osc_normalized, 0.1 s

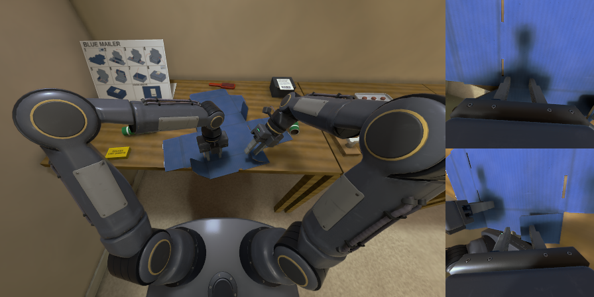R 396 -118 55, -14 48 -87, 25 -83 -50, 40. L 401 37 15, 0 0 -100, 29 -96 0, 40. Base. Head 0 53. Camera 46 0 541, 60 0 -80, 0 -100 0

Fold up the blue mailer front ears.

[-0.003, 0.012, -0.044, -0.022, -0.006, 0.001, 0.28, 0.000, 0.000, 0.000, 0.000, 0.000, 0.000, 0.27, 0.000, 0.000, 0.000, 0.000, 0.000]
